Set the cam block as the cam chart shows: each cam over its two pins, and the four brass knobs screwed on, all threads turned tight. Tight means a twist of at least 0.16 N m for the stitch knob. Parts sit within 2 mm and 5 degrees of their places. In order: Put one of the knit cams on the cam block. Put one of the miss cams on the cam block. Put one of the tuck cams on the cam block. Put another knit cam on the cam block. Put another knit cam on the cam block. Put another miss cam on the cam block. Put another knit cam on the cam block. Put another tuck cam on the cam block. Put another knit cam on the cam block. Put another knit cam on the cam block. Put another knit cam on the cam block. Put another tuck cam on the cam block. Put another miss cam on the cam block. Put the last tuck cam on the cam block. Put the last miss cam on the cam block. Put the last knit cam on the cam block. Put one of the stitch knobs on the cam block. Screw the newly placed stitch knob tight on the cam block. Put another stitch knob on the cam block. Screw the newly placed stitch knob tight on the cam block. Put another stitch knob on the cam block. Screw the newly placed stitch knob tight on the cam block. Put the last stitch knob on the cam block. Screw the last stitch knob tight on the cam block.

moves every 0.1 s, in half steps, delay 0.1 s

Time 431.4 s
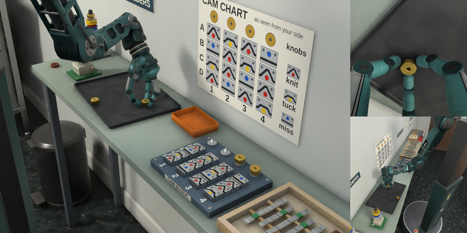C530 R475676581500600500424500565027t500479653i519511653m481511652e436609532

Rm504498500
Rt500503499i498499499m502499499
Rt500506497i493496496m507496496
Rt500510495i488493493m512493494
R500492500i489494494
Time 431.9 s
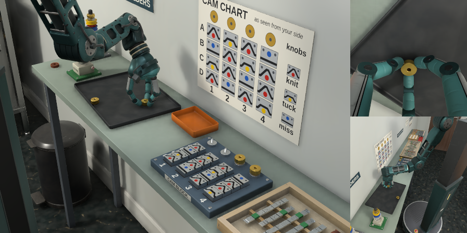C530 R475677581500600500424500565021t500482652i516509652m483510652e436609532

R500480500t500510495i488493493m513493493
R500468500t500511495i486492493m514492493
R499462498t500511494i486492492m515491492
R499474498t500512494i485492492
hold
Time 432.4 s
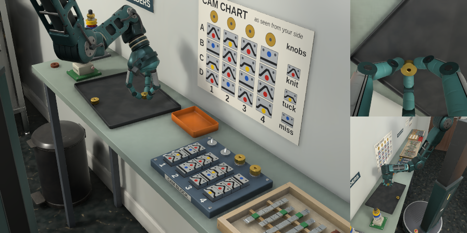C530 R475670581500600500424500565020t500483652i516509651m483510652e436609532

Rt500513494i484491491m517490491
Ri483491491
R501500502
Re501492502
Re501484502
R500502500e501474502
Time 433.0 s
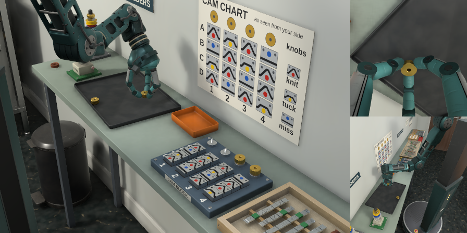C530 R475670581500600500424500565020t500483652i516509651m483510652e436608532

Re502468504
Re502464504
Re502462504
R500498500e503464505
Re503470505
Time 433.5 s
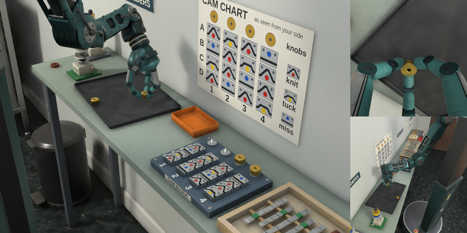C530 R475670581500600500424500565020t500483652i516509651m483510652e437598533

R500498500
hold
hold
R507492492499498503500
R515484486498496505500
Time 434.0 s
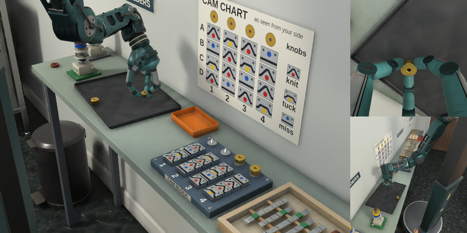C530 R475669581499600500424499565020t500483652i516509651m483510652e437596533

R525478479499494507500
R532476474499492507500
R538474464498490510500
R544474457498488510500
R551476449500486509500
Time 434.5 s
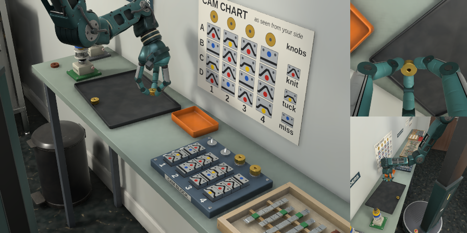C530 R484663573491600498419494558020t500483652i516509651m483510652e440598528

R556480440502484508500
R558486432502482508500
R560488427502480508500
R565490422503480505500
R565494418504478503500
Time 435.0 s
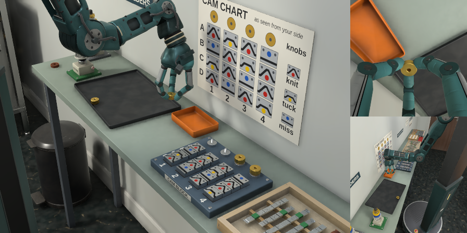C530 R500659554484599498411486544020t500483652i516509651m483510652e444599519

R563496414504478500500
R562498413505478496500i484491492
R561500411504478494500
R558504412501480493500
R555506416502482490500
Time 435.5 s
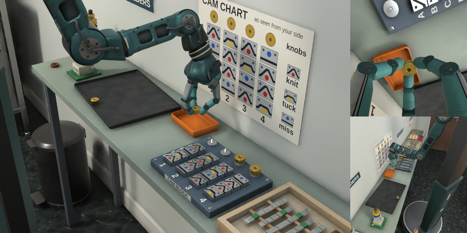C530 R517659531486599499404487525020t500483652i516509652m483510652e447600510

R551508420502484490500
R546512425502486490500
R541514429501488488500t500512494i485492491m516491491
R534516437501490488500
R528518447500492491500
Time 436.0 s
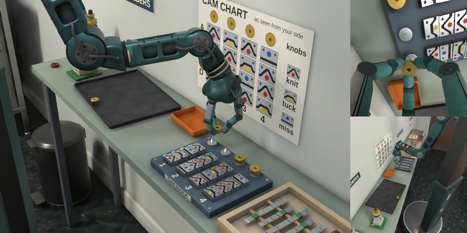C530 R529663511495600500401495512020t500483652i516509652m483510652e449600504

R521518457500496491500
R514516469501498493500t500513494i484491491m517490490
R506510484
R502502495
hold
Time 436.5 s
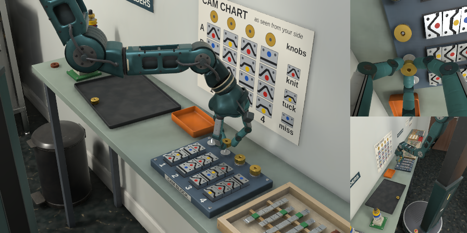C530 R532666504500600500400500510020t500483652i516509651m484509651e449600502

hold
R498506501
R498512501497500499500
R498514501
R500512500
R500510500
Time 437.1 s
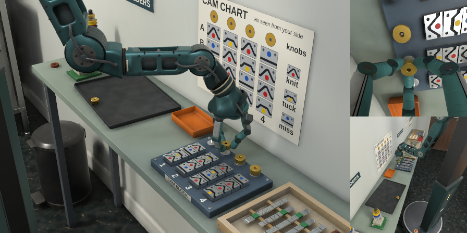C530 R532669504500600499400500510020t500483652i516509651m484509651e449600502

R500506500
R500502500
R500500500
hold
hold
R500498500501522502500
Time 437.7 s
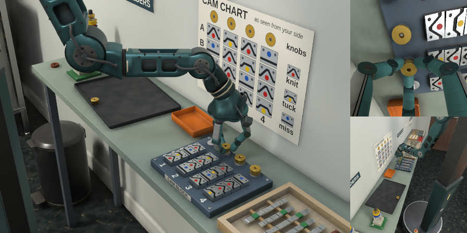C530 R532669504500600499401500512020t500483652i516509651m484509651e449600502

R499496498503548501500
R499496498501574497500
R498496501500590496500
R498496501501600493500
R500496500505608491500
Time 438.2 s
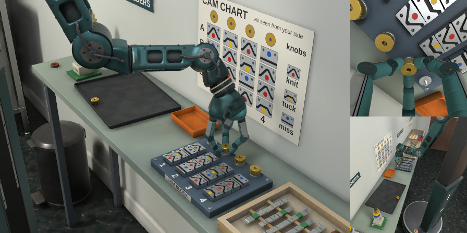C530 R532669504503600500429502570020t500482652i516509651m484509651e454599505

R500496500506612490500
R500496500506612490500
R500496500509612491500
R500496500512612492500
R502496499514612493500i483491491m518489489e562456499
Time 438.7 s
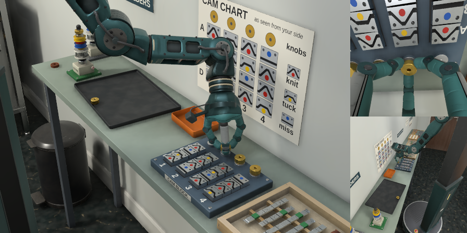C530 R531669504512599500533496594020t500483652i516509651m483510652e467592509

R502496499515612495500
R502496499516612497500
R504498498517612499500
R504498498518612500500
R504498498518612500500
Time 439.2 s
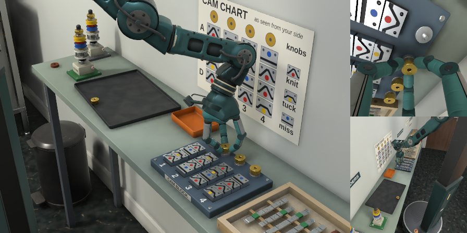C530 R531669505513599500597487520020t500483652i516509652m484509652e481581505

R504498498517612499500
R504498498517612499500
R504498498517612499500
R503498496517614499500
R503498496517614499500
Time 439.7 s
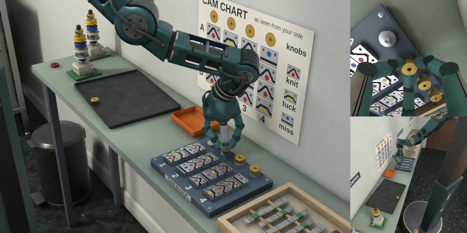C530 R531669505512599499566491426020t500483652i517510652m484509651e477585497

R503498496516614501500i482490489m517490490
R503498496514612502500
R503498496511612504500
R503498496510614506500t500514493m516491491
R503498496510614506500
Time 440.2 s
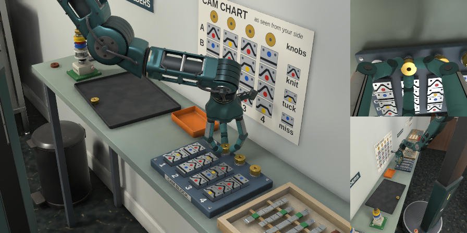C530 R532669505505600499481500402020t500482652i516509652m484509651e462594495

R503498496506614504500
R501498497502614504500
R501498497502608504500
R499498498501600502500
R499498498499582498500
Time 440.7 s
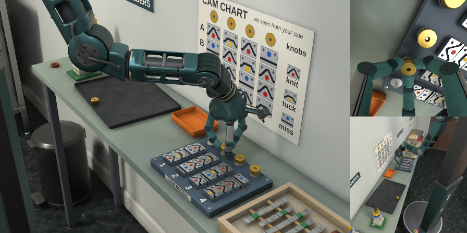C530 R532669504499600500407499462020t500482652i516509652m484509651e451599499

R499498498498546496500
hold
hold
R499496498500496500500t500513494i485491492m515491492
R499494498502490499500t500506498i493496497m507496497
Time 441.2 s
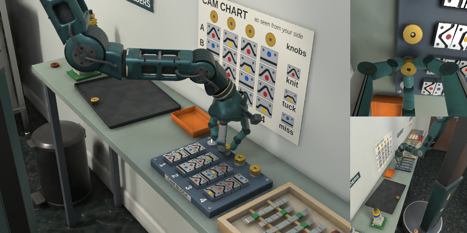C530 R532669504499600500402499480020t500482652i516509652m484509651e450599500

R499494498502472499500t500499500i501500500m499500500
R499492498499450498500
R499492498498426496500t500499499i501501499m499501499
R500494500499408494500t500499499i502501499m499501499
R500496500499396494500t500498499i503502500m497502500
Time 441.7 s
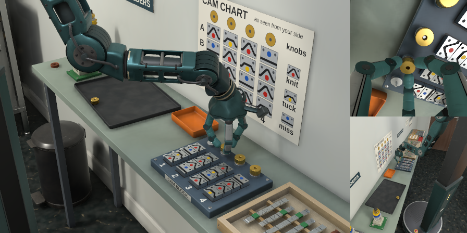C530 R532668504502600499432501427026t500479652i518510651m482511651e453598498

R500500500497390493500t500495500i504502501m496502501
R502500499495386489500t500495500
R500500500493384490500t500497500i503502501
R499498498491384491500
R500498500489384492500
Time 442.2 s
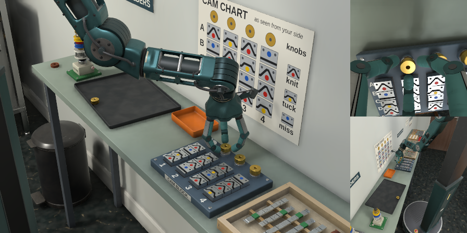C530 R532668504511599500519498402034t500474652i522513652m478512652e466592495

R500500500487386495500
R501500502485386496500
R501500502484386499500
R501498502484384499500
R501498502485384501500
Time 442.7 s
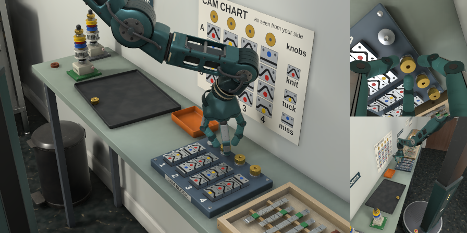C530 R532668504514599501594486470035t500474652i522513653m478512652e479582499

R500500500483386501500
R500500500482386500500
R500500500484386499500
R498498501484386499500
R498500501483386501500
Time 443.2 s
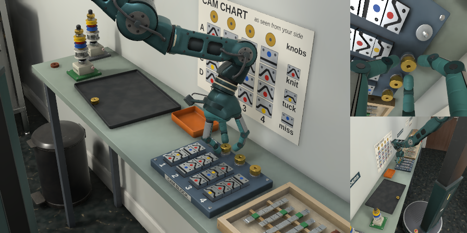C530 R532668504514599501571489569035t500474652i522513653m478513652e475585507

R500500500484386503500
R500500500487386504500
R500500500487384506500
R500500500488384508500
R500502500491384509500
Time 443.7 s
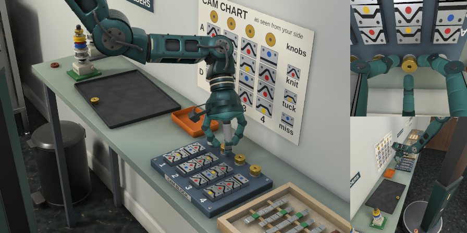C530 R532668505506600501463502593035t500474652i522513653m478513652e460595508

R499504498494386510500
R499504498495390507500
R500506500497398504500
R500506500499418503500
R501502497498456501500
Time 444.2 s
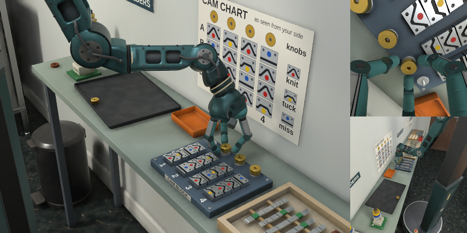C530 R532669504500600500405500531035t500474652i522513653m478513652e451599503

R501500497500486500500
hold
R500500500
R500500500500502500500t500504501i496498500m503498501
R498500501500506500500t500509501i491495500m508496501
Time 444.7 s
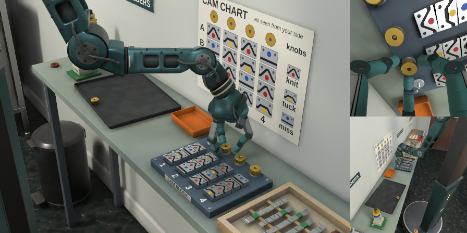C530 R532669504500600500405500530032t500476653i521512653m479512653e450599503

R497498499500512500500t500509500i493496500m507496500
R498498501499522498500t500505498i493496497m506496497
R500500500499538498500t500508495i489493493m512493493
R500500500501562497500t500514493i482490490m518489489
R500498500502586495500t500511495i486492493m514492493
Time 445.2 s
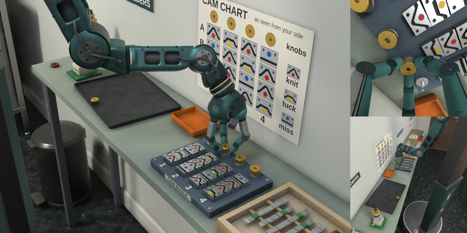C530 R532669504502600500422501563020t500481652i515509652m484510652e452598504

R498498501505604493500i487493494
R498498501506616490500t500511494i486492492m516491491
R500498500508620489500t500513494i484491491m518490490
R500498500509620491500i483490490m518489489
R500498500512620492500t500513494
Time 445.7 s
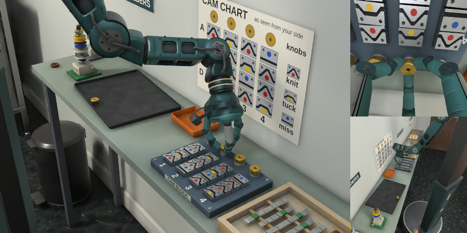C530 R531669505511599500517498598020t500482652i515509651m483510652e465592509

R502498499515620495500
R502498499516620497500
R501498497517620499500
R501498497518620500500
R501498497518620500500
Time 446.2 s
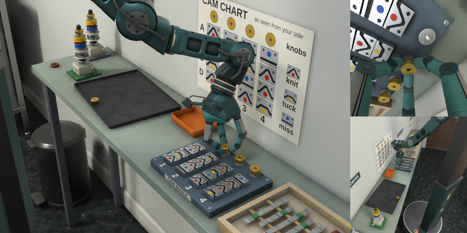C530 R531669505513599500595487528020t500482651i515509652m484510652e480581506

R501498497518620500500
R501498497519620498500
R501498497519620498500
R501498497517620499500
R501498497518620500500
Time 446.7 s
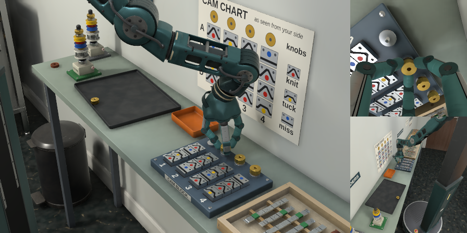C530 R532669505512599499568491427020t500482651i516509652m484509652e477585497

R501498497517622503500i481489489
R501498497515620504500
R501498497512620506500
R501498497510622506500
R501498497508622507500
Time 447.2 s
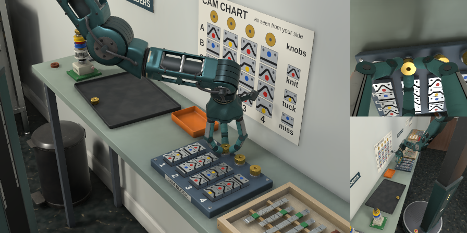C530 R532670504504600499466501406020t500481652i515509652m484509651e461595495

R499498498505620506500
R499498498502614504500
R500498500501604502500
R500498500500596500500
R500498500501572497500
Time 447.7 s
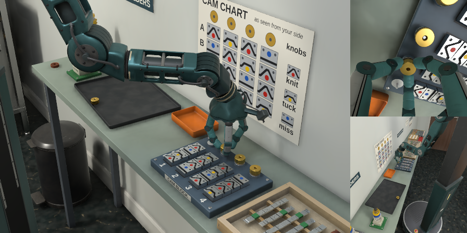C530 R532670504499600500406499467020t500481652i515509652m484509651e451599499

R500498500500536496500m517490491
hold
Rt500509496i488493493m511493494
Rm511492494
R500496500500496500500t500504498i494496497m506496497
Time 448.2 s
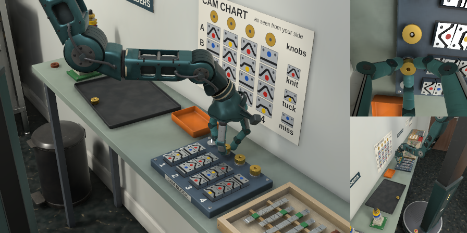C530 R532670504500600500402500482020t500481652i515509652m484509652e449600500

R500496500500494500500t500501500i499500500m501500500
R500494500500482500500t500499500i501500500m499500500
R499492498500462500500t500499500i501501500m499501500
R499494498499438498500t500498499i501501499m499501499
R500496500498416496500t500498499i502501499m498501499
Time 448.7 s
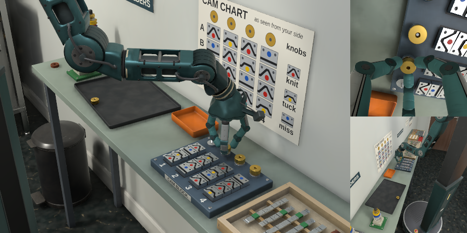C530 R532668504501600499414500449026t500478652i517510652m482511652e451599499

R500498500497402495500t500495500i505503500m496502500
R499498498497392493500
R499500498496386491500t500497501
R502500499496384491500
R500500500491384491500
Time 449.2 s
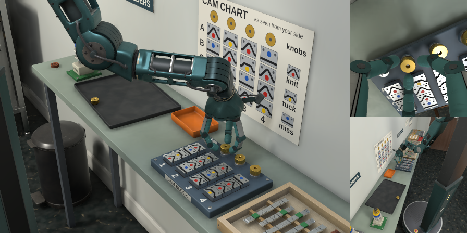C530 R532668504508600500487501401035t500474653i522513652m478513652e461595495

R500498500489386492500
R500500500488386493500
R500500500487386495500
R501500502484384499500
R501498502484386499500
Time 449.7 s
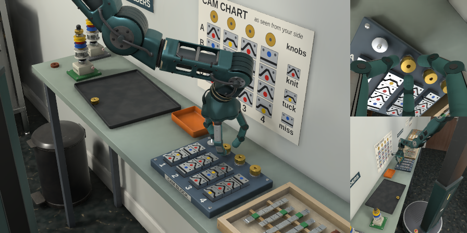C530 R532668504514599500586488450035t500474653i522513652m478513652e476585497

R501498502485386501500
R499498503483386501500
R501498502484386499500
R500500500484386499500
R500500500482386500500
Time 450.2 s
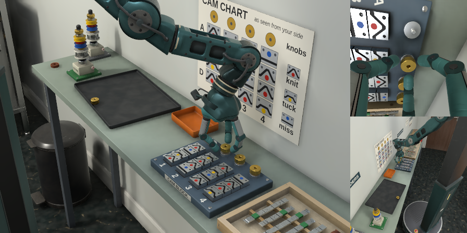C530 R532668504514599501585488551035t500474653i522513652m478513652e479583505

R498500501482386500500
R498500501485386501500
R500500500485386505500
R500500500486386507500
R500502500488386508500
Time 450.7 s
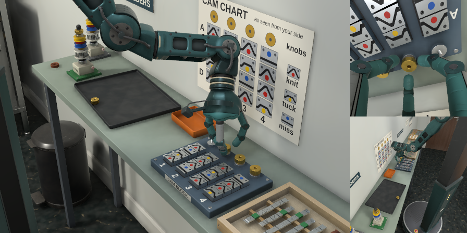C530 R532668504510599501507498600035t500474653i522513652m478513652e465592509

R500504500491384509500
R500506500493384508500
R499506498495400507500
R499504498496442502500
hold
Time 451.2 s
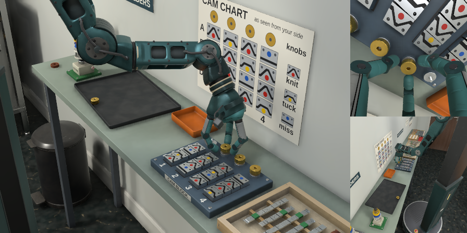C530 R532669504503600500427502568035t500474653i522513652m478513652e454598505

R500502500500498500500
hold
hold
R500498500500504500500t500505500i497498500m503498500
R499498498500510500500t500510500i492495500m508496500
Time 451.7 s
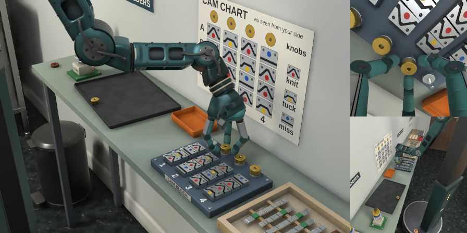C530 R532669504503600500427502568034t500475653i522513652m479512652e454598505

R498498501502520499500t500502499i498499499m502499499
R498500501501532497500t500507497i491495496m509495496
R498502501503556496500t500510495i487492493m514492493
R500500500505578493500t500508497i491495496m510494496
R500500500507598492500t500508497i491495496m511494495
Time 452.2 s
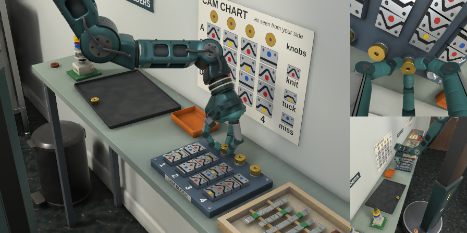C530 R532669504506600501460502592021t500481651i516509651m483510652e458596507

R500500500509614491500t500509496i489493494m513492493
R500500500512620492500t500510495i487492493m515491492
R500500500514620493500t500512495i485491492m517490491
R502500499516620497500m518490490
R501500497518620500500t500512495i484491492
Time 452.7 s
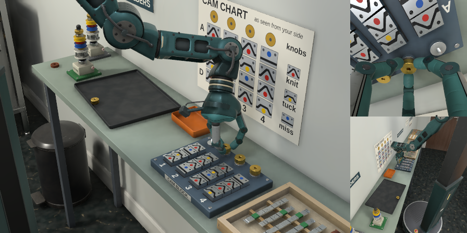C530 R531669505514599500561491578020t500482651i515509651m483510652e473587508

R501500497518618500500
R501500497518620500500
R501500497518620500500
R501500497518620500500
R501500497520620499500i483490490
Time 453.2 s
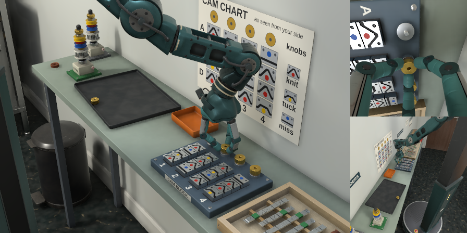C530 R531669505514599499597486480020t500482651i516509652m484509652e481581501

R501500497520620499500
R501502497518620500500
R501502497517622503500
R501500497515622504500
R501500497513620505500
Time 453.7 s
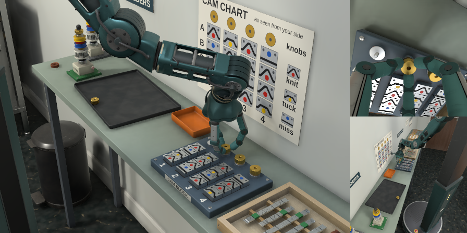C530 R532669504509600499515498401020t500482652i516509652m485509651e468591495

R501502497510620506500t500512494m516492491
R501500497508622507500
R501500497505620506500
R499502498504616505500
R499500498504606503500
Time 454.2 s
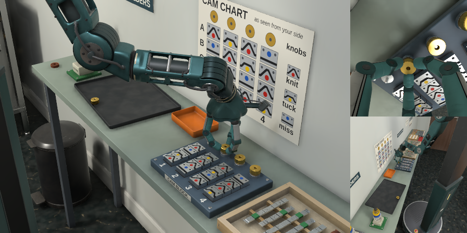C530 R532669504500600500420500440020t500481652i515509651m484509651e454598497

R499500498501598502500
R500500500500580500500
R500500500499546498500
Ri485491491m515492492
Rt500508497i489494494m511494495
